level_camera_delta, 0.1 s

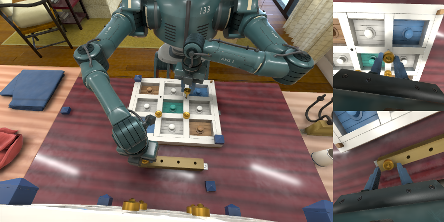R -89 519 142, 1 100 0, 98 -1 -19, 45. L 81 497 427, 0 100 0, 96 0 -27, 29. Base. Camera 599, -2 84 54, 100 2 0

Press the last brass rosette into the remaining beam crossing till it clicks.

R500506500 L500505500500500500471 B500500500
